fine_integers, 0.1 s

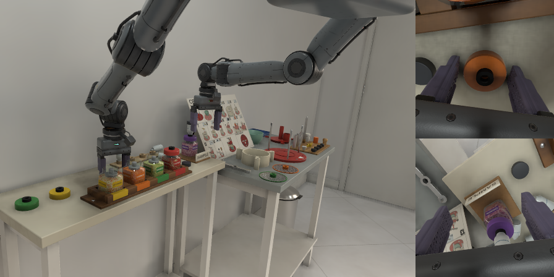R 574 -75 963, 0 0 -100, 0 100 0, 94. L 538 287 835, 0 0 -100, -8 100 0, 66. Base. Camera -434 572 1220, 81 -53 -24, -53 -84 7
57411,-7494,96268,-1,31414,-10,9400,53770,28721,83461,-1320,31369,-72,6627,0,0,0

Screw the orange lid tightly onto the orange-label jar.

57418,-7494,96256,-2,31414,-9,9400,53768,28718,83470,-1320,31415,41,2627,-8,4,-3
